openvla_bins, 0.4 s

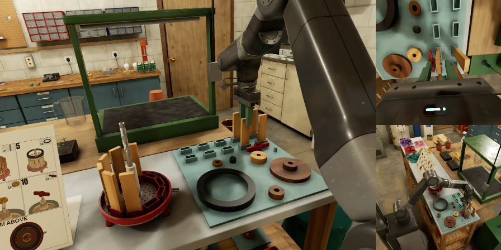R 216 -18 844, 7 91 40, -30 -37 88, 34. Base. Camera 471, -7 -91 -41

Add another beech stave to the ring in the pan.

128 128 128 128 128 128 2 128 128 128
